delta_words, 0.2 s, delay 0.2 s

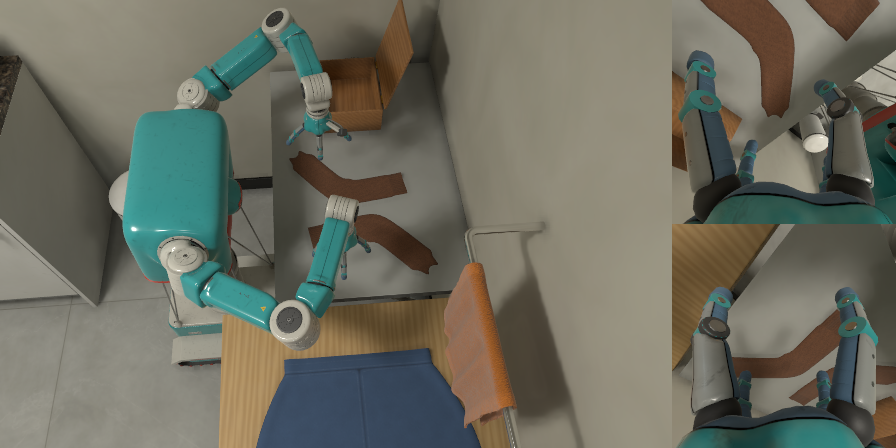R 7 1286 650, 0 100 0, -8 0 100, 126, tips 0 -73 123, 72 0 123, 0 72 123, -72 0 123. L -57 1206 966, 0 100 0, 8 0 -100, 97, tips 0 51 129, 86 0 116, 0 -59 127, -86 0 116. Camera 1429, -1 87 50, 100 1 0

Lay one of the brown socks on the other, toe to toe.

R right 0 tipaway 0 L right 0 tipaway 0 close 43t500469496i502500499m500514499r498500499
